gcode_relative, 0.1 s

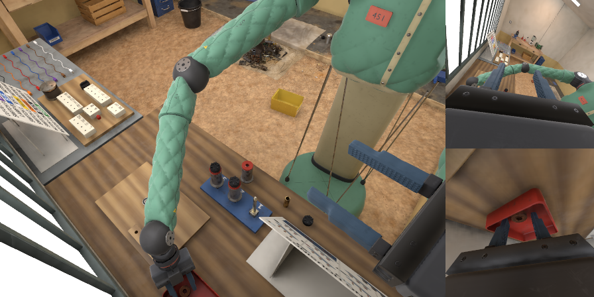R 1005 -116 22, 20 46 -87, -92 40 0, 46. L 839 94 637, -18 -98 -10, -95 15 26, 60. Base. Camera 1029 100 888, -45 -41 -79, -62 78 -5

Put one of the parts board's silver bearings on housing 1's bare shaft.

T1 G91 G1 X0.1 Y0.0 Z6.0
